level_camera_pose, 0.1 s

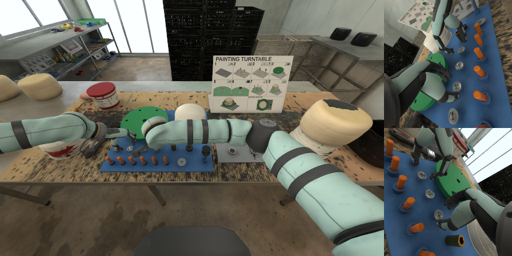R -151 450 312, 0 100 0, -47 0 88, 37, tips 13 15 104, 20 65 105, 5 65 105. L -273 450 311, 0 100 0, -74 0 -67, 37, tips 12 -15 104, 20 -65 105, 5 -64 105. Base. Head 0 40. Camera 1364, 0 74 67, 100 0 0
R462612328500600500453500588037t500500500i500500500m500500500 L432612328500600500426500433037t500500500i500500500m500500500 B500500500 E500500

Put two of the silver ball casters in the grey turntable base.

R462617328500600500453500588038 L432617328500600500426500433037
